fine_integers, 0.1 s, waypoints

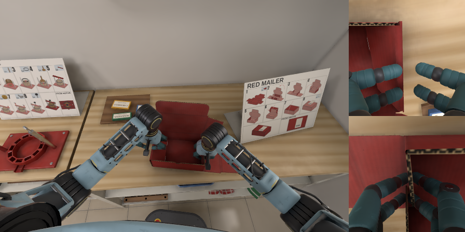R 406 -96 24, 12 1 -99, 0 100 1, 0, tips 19 -1 128, 19 12 130, -19 7 128, -19 -7 128. L 403 138 67, 1 9 -100, 0 100 9, 15, tips 19 18 109, 19 -13 104, -19 -13 104, -19 18 109. Base. Head 6 54. Camera 121 6 690, 59 6 -81, 10 -99 0
40605,-9634,2388,-26,30259,189,0,1860,-100,12782,1857,1222,12998,-1857,692,12819,-1857,-746,12822,40339,13751,6661,17,31329,1432,1533,1854,1817,10854,1857,-1336,10370,-1857,-1318,10389,-1857,1774,10937,0,0,0,1019,9405

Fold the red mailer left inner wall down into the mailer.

40645,-9605,2086,-54,30304,29,0,1863,1239,12057,1857,-761,12103,-1857,-339,12333,-1857,308,12354,40284,13997,5678,169,31371,1833,2717,1855,1774,10920,1857,-2550,11603,-1857,-2635,11520,-1857,1765,10946,2,7,6,975,9367
